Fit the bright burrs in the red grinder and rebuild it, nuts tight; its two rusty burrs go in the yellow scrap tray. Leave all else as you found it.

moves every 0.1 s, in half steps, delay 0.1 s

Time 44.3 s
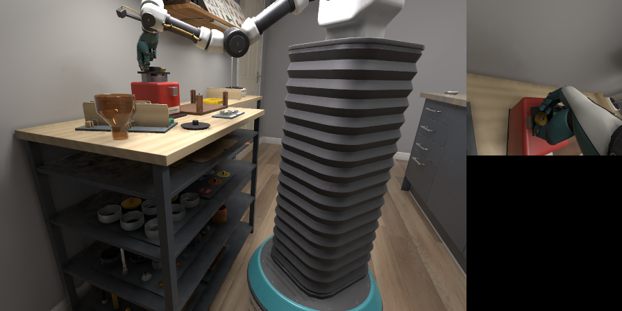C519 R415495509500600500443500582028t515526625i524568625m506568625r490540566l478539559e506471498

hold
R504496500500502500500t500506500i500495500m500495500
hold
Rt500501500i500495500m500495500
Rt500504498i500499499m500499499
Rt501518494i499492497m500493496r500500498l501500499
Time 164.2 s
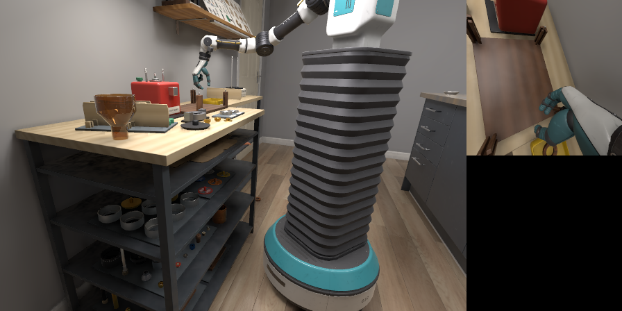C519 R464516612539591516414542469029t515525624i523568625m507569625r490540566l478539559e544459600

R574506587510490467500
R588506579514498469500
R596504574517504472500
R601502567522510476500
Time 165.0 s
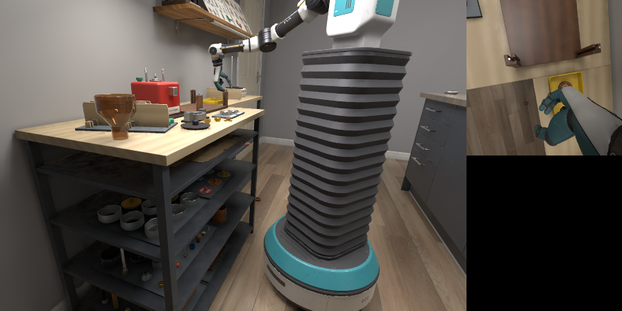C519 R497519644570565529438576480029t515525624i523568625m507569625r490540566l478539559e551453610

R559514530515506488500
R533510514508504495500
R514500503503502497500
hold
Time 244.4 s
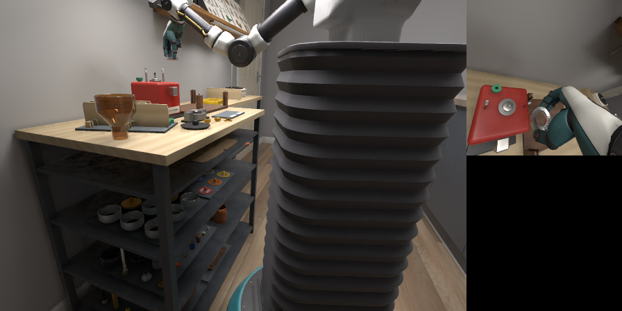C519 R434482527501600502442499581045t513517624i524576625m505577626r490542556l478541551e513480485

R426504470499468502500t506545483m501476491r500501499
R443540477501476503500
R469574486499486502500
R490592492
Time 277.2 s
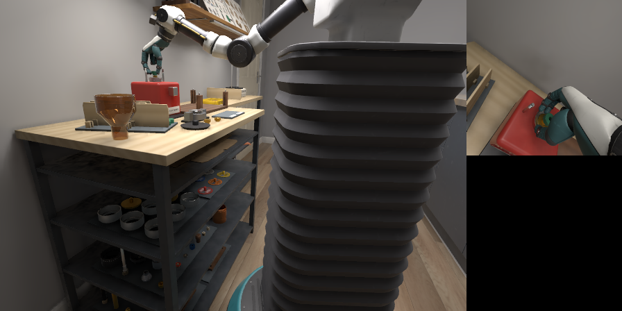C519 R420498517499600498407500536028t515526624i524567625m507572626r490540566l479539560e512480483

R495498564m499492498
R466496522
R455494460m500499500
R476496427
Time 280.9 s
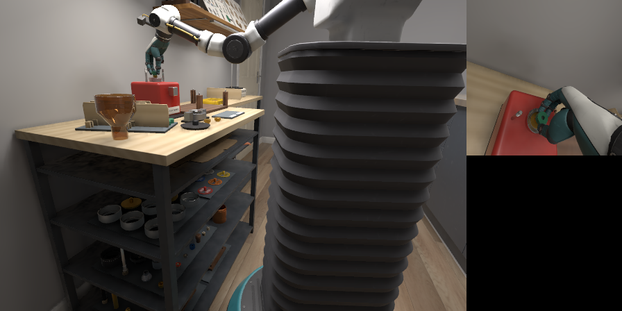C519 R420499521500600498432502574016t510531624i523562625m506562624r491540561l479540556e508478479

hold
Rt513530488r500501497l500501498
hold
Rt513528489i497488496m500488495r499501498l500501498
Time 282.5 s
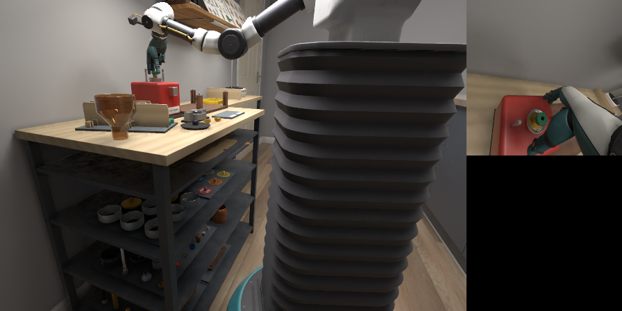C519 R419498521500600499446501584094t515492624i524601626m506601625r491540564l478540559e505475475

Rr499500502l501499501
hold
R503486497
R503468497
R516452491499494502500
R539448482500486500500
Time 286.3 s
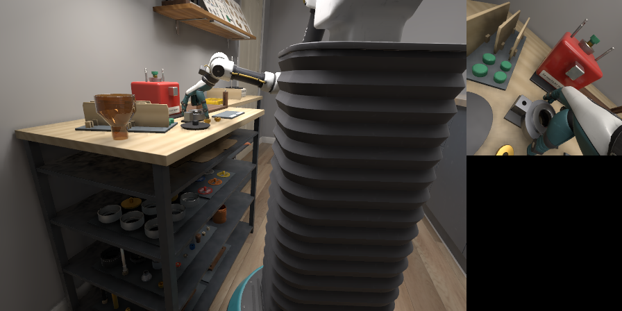C519 R465540502500600500407500538094t515492624i523601626m506601625r490540566l479539560e566506484

hold
R499498497
hold
hold
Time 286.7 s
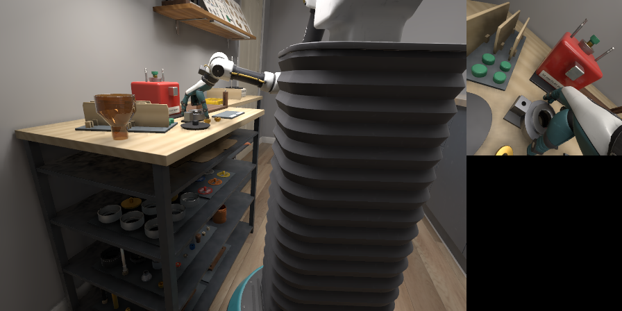C519 R465539502500600500407500538094t515492624i523601626m506601625r490540566l479539560e566506484

R501496496t500512500i500491500m500488500
R503496497
R503498497t500506500i500491499m500488500
Rt500499500i500503499m500499500
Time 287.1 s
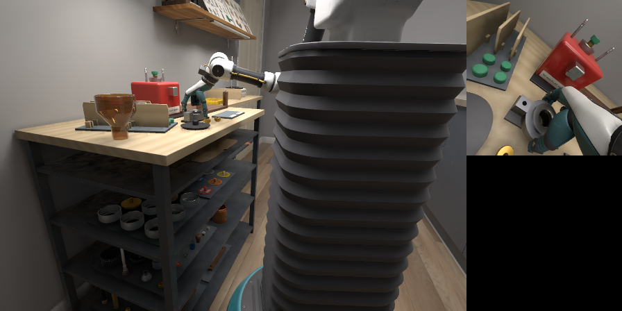C519 R465539502500600500407500538080t515499625i523594626m506594625r490540566l479539560e566506484

Rt500519501i500495501m500490499r500501498l500501499
Rt502542497i499486502m500482498r500500497l500500497
Rt503556490i499475500m500474495l501500497
R501494498t503553490m500473495r500500497l501500497
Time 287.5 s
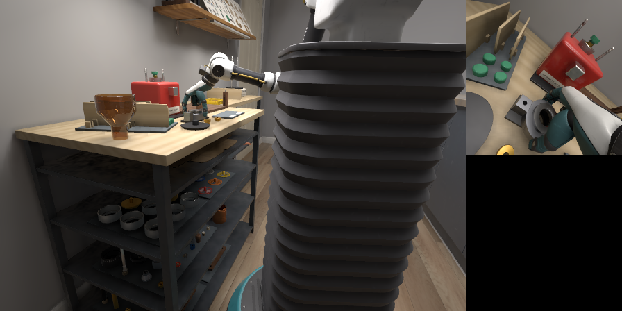C519 R465540502500600500407500538077t515501625i524593626m506593625r490540565l479539559e566506484

R501484498t503553489i498475499m500471494r500500497l501501497
R498472499
R499462497r500500497l500500498
R499452497r500501497l500500498
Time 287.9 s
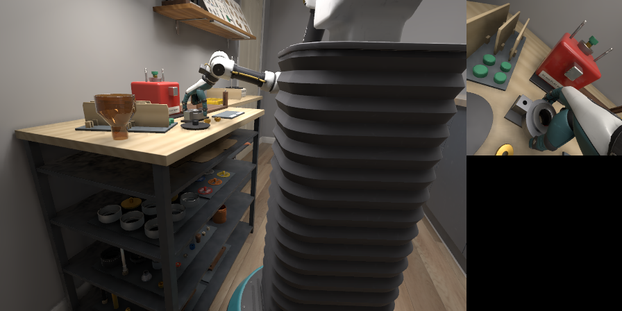C519 R465538502500600500407500538076t516502625i524592626m506593625r490540561l479540555e566506485

R501432498
R498412499r500501498l500501498
R490396503
R478390507
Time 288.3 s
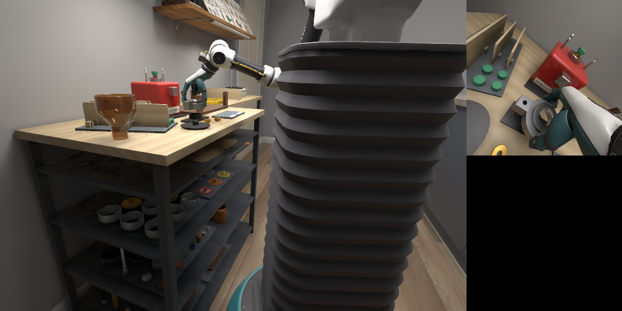C519 R465526502500600500407500538076t516502625i524592626m506593625r490541558l478540553e564503489

R458392514r500501499l500501499
R440402523
R423414529
R415426535r500501499
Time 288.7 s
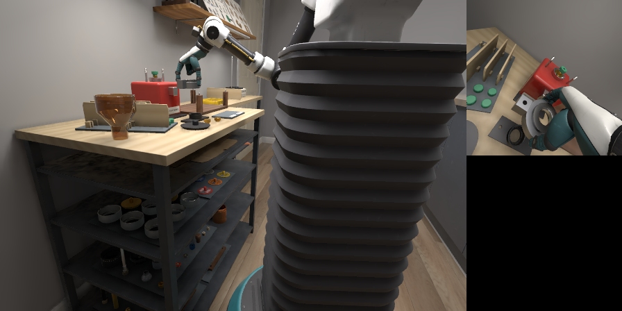C519 R457506505500600500407500538076t516502625i524592626m506593625r490541557l478541551e550498495

R408436534
R407442538
R405444537
R406446540
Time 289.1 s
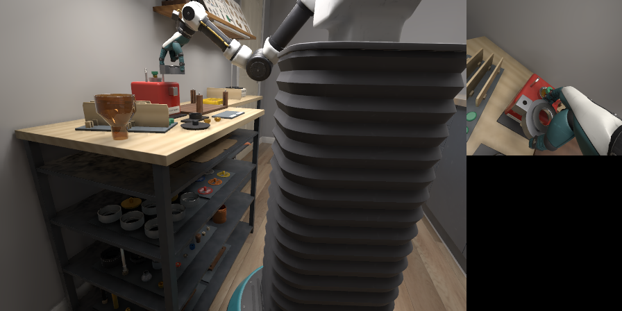C519 R439494513501600499407501538076t516502625i524592626m506593625r490542556l478542551e527489490

R417454533
R430464528
R455486518
R478506507
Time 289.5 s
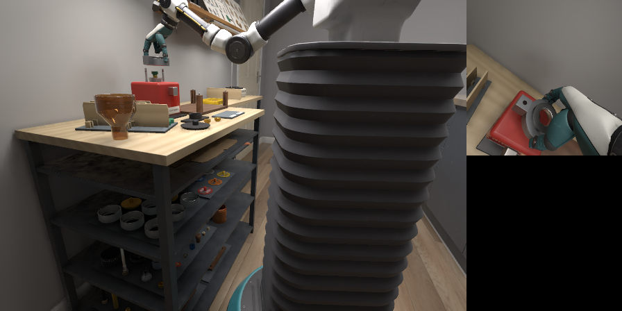C519 R422487520501600499407501538076t516502625i524592626m506593625r490542556l478542551e510475486

R495512502
hold
hold
R503492497
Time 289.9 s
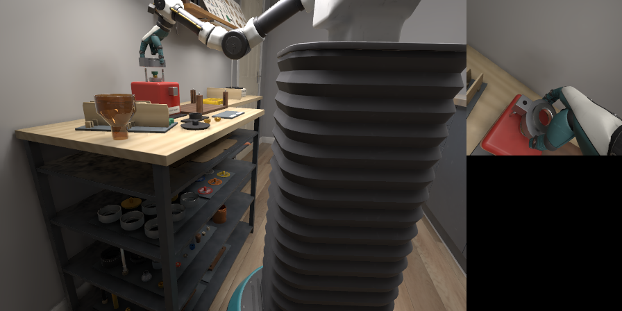C519 R418489521500600500407500538076t516502625i524592626m506593625r490542556l478542551e508473485

hold
R504494495500498500500
R508496495
R510500495500500500500
R508502496
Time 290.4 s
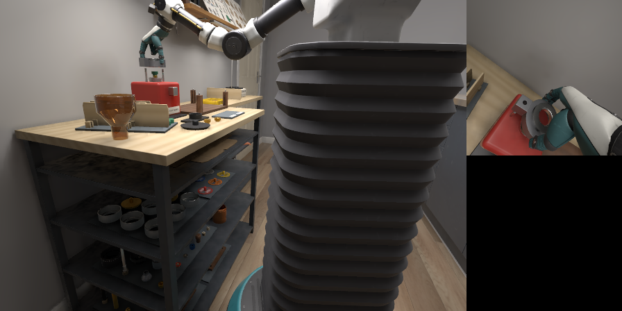C519 R419489521500600500407500537076t516502625i524592626m506593625r490542556l478542551e509474485

R503506497
R501506496
R503504497
hold
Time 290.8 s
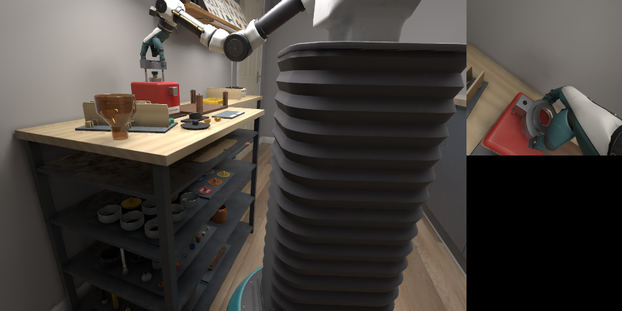C519 R419491521500600500407500537076t516502625i524592626m506593625r490542556l478542551e510475485

hold
hold
hold
hold
hold
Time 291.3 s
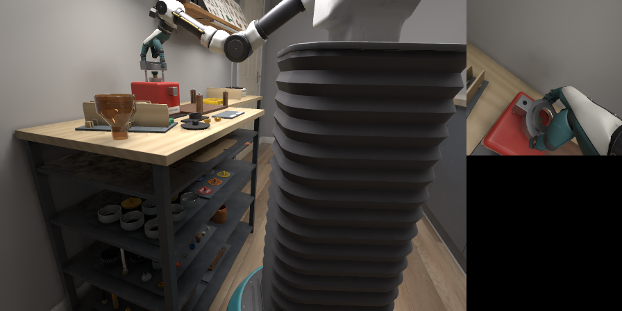C519 R420492521500600500407500537076t516502625i524592626m506593625r490542556l478542551e510476485

R506492496
hold
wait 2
R501496498
R501500498
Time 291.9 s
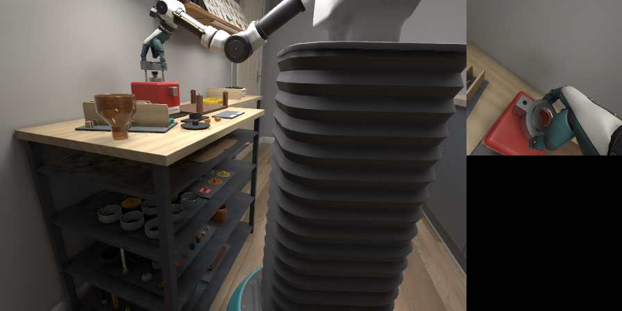C519 R420492521500600500407500537076t516502625i524592626m506593625r490542556l478542551e510476485

R501504496
R503506497
R503508497
R503508499
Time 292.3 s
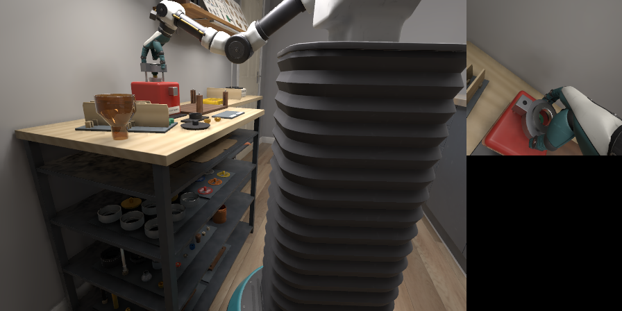C519 R420494521500600500407500537076t516502625i524592626m506593625r490542556l478542551e511477485

hold
R501496496
R501492496
hold
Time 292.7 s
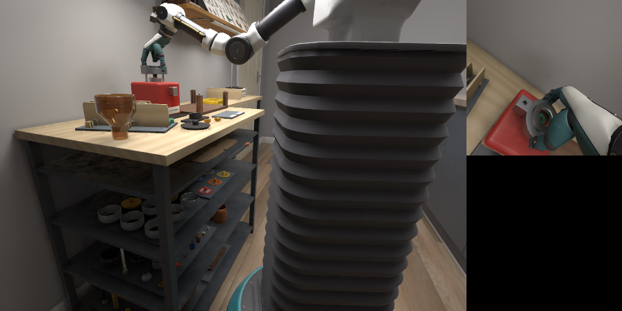C519 R420496521500600500407500537076t516502625i524592626m506593625r490542556l478542551e511477485

Rt502552489i498476499m500471495r499501500
R503500499
R503512499
R503522497
R503522497
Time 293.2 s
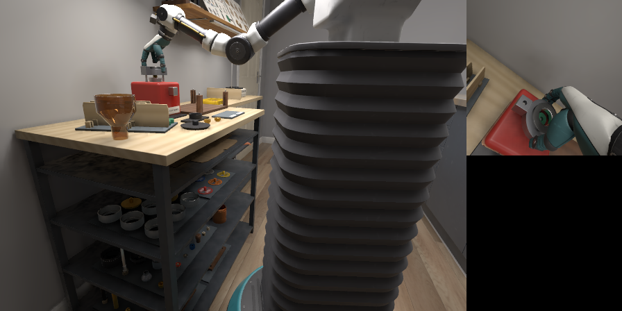C519 R420498521500600500407500537076t515502625i524592626m506593625r490543556l478542551e511478485

R503520497
R503516497
R501508496
hold
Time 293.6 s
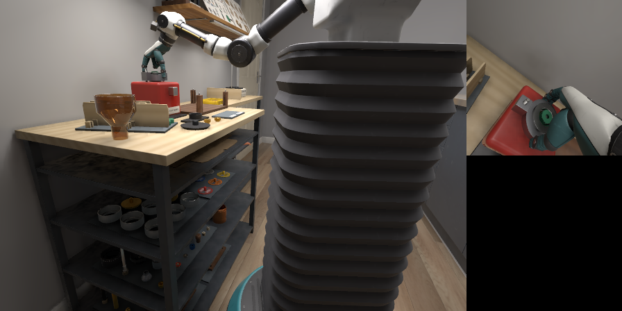C519 R420503521500600500407500537076t515502625i524593626m506593625r489543556l478542551e513480484

R503494499
hold
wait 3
R501496498
hold
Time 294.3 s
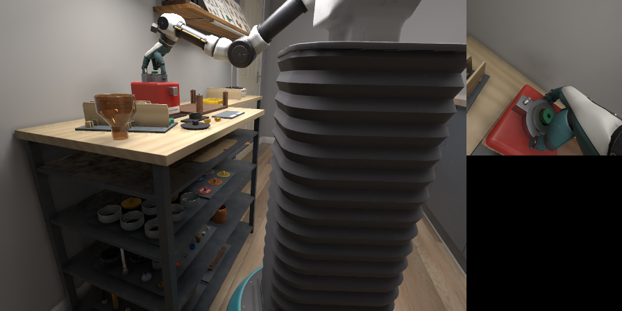C519 R420504521500600500407500538076t515502625i524593626m506593625r489543556l478542551e513480484

hold
R503498497500500500500t502540495i498482500m500478497
Rt500514501i499494501m500492500
Rt500499500i500501500m500501500
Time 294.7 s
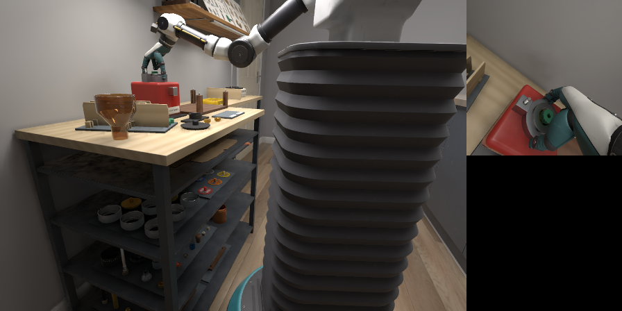C519 R420504521500600500407500538076t515502625i524593626m506593625r489543556l478542551e513480484

Rt500497500i500503500m500503500
R503496497t500496500i500505500m500505500
Rt500494500i500507500m500507500r500498503l500499501
Rt500494500i500504500r501497504l501498505
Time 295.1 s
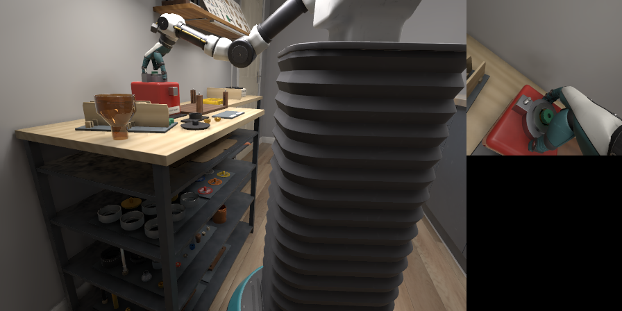C519 R420504521500600500407500538085t515497625i524598626m506597626r489543556l478542551e513480484

R501496498m500503500r500498507l500499504
Rl500499503
Ri500500499r500500504l500500502
hold
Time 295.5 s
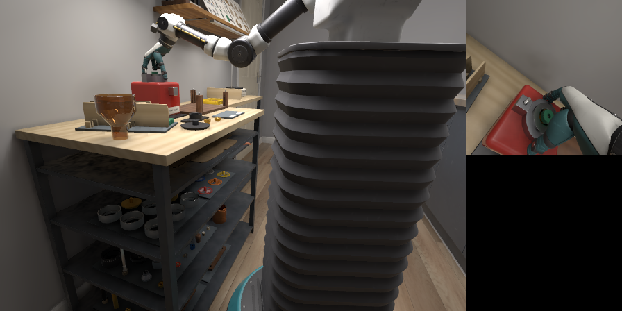C519 R419504521500600500407500538093t515493624i524601626m506602626r490540563l478540556e513480484

Rr500500502l501500502
R503492497r500500502
R503480497i500504498l500500502
R503466499i500505498l500500502
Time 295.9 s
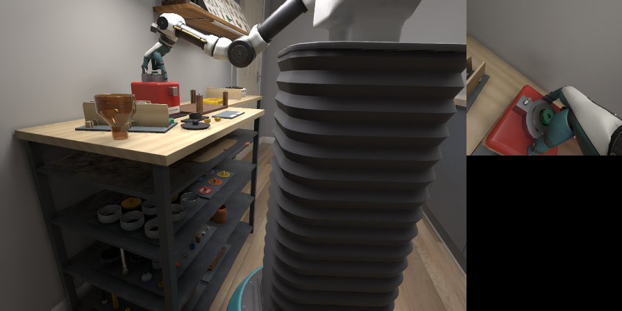C519 R419504521500600500407500538092t515493624i524598627m506602626r490540566l479540558e513480484

R503458499i500505498
R503460499i500504499
R503472497
hold
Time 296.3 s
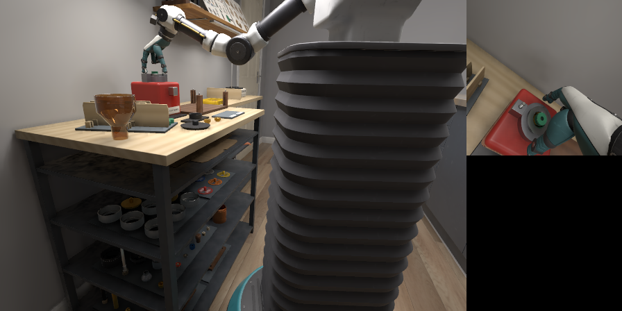C519 R420497521500600500407500538093t515493624i523599626m506602626r490540566l478540559e511478485

hold
hold
R506478496t500512500i500491500m500489500
R515462493
R543462482i500491499m500489499
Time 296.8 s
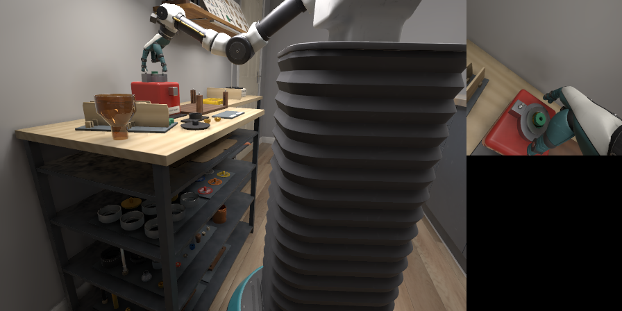C519 R420495521500600500407500538090t515495625i523599626m506600626r490540566l478540559e511477485

R574484468t500508499i500492499
R596508459t500505500i500497500m500495500
R601526456i500495500m500495500
R602540455t500505500i500498500m500497500
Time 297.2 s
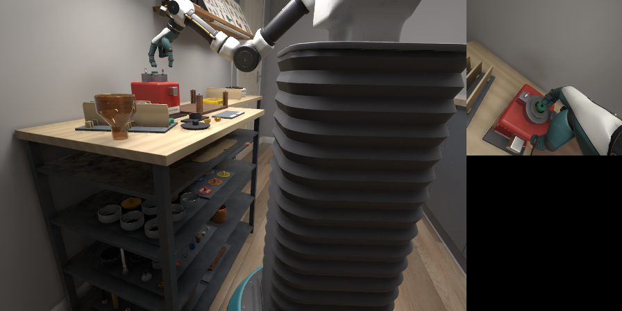C519 R432492516500600501407499538065t515508624i523588625m506589625r490540566l478540559e521485489

R600548454t501515499i500492500m500494499r500500498l501500498
R597556457t500504500i500499500m500498500r500500499l501499500
R590568459t500496500m500500501r500500501
R576580466i500502500m500502501r500500501
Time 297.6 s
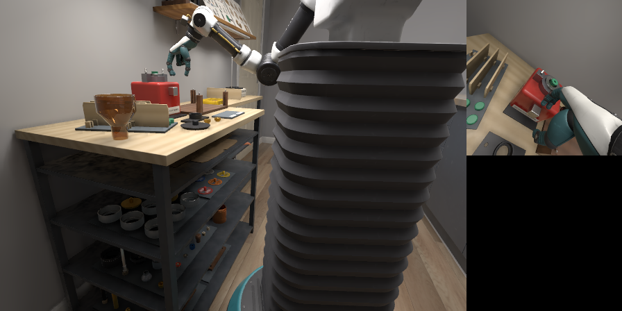C519 R452501508500600501407499538049t516518624i523582626m506583625r490540565l479539558e542495494

R559592473
R537602482
R519606490
R506590496500498500500
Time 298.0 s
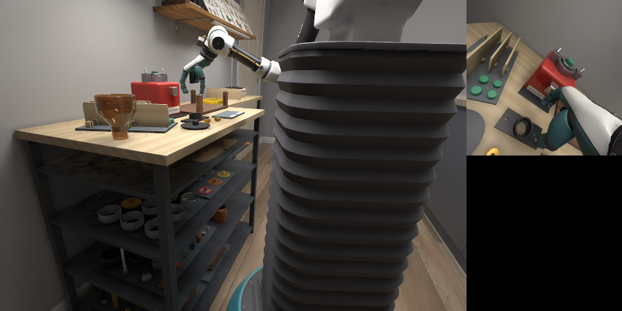C519 R464519503500600500407500538060t515510624i523584626m506584626r490540566l479539559e561501493

R501568498
R499536497
hold
hold
